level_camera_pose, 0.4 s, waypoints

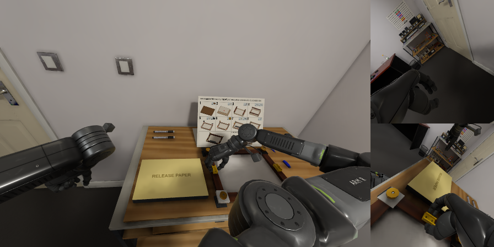R 176 483 366, 0 100 0, -100 0 -9, 24, tips 15 27 125, 23 67 125, 7 66 125, -10 40 66, -22 39 59. L -313 408 229, -5 100 1, 100 5 3, 17, tips 15 -31 124, 23 -63 125, 6 -63 125, -10 -40 66, -21 -39 59. Base. Head -50 30. Camera 537, 4 55 83, 100 -7 0
R544621341500600500400500491024t500500500i500500500m500500500r500500500l500500500 L422602307495600501600505503017t500500500i500500500m500500500r500500500l500500500 B500500500 E500500

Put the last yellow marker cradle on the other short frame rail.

R544621341500600500400500491002t500511498i500493499m499493499 Li500500501r500500499
